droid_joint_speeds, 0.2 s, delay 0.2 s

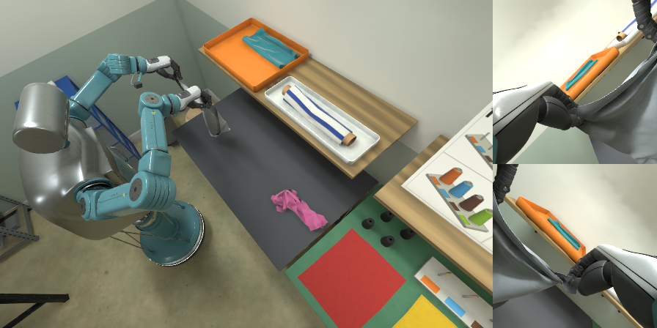R joints 137 42 -103 114 66 -69 74, 549 -148 447, 38 3 -93, 92 8 38, 0, tips 13 50 120, 22 51 124, 3 53 125. L joints 103 27 -62 110 47 -98 63, 549 76 448, 38 -3 -93, -92 9 -38, 0, tips 14 -42 125, 21 -53 126, 4 -48 126. Torso joints 300. Base. Camera 368 -798 1073, 21 47 -86, 79 -59 -13

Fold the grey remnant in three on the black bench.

[-0.03, -0.44, 0.13, -0.66, 0.14, 0.02, -0.22, 1.00, 0.000, 0.000, 0.000, 0.000, 0.000, 0.000, 0.000, 0.000, 0.000, 0.18, 0.04, 0.09, -0.52, 0.14, 0.18, -0.49, 1.00, 0.000, 0.000, 0.000, 0.000, 0.000, 0.000, 0.000, 0.000, 0.000, -0.006, 0.002, 0.004, 0.01]
